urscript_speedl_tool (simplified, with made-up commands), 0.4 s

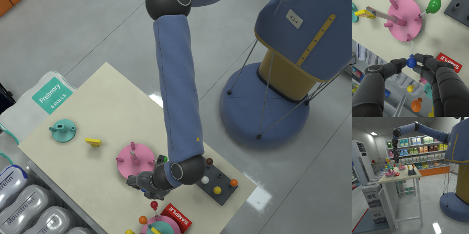R -97 1248 187, -31 95 2, 91 30 -27, 14, tips 0 -19 175, 15 18 178, -15 17 177. Base. Camera 2260, 1 94 33, 100 -1 0

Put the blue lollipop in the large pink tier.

speedl(in_tool([-0.013, -0.020, 0.032, 0.03, 0.06, 0.02]), a=5)
rq_move(255)
set_thumb([0.000, 0.000, 0.000])
set_index([0.000, 0.000, 0.000])
set_middle([0.000, 0.000, 0.000])
set_base([0.000, 0.000, 0.000])
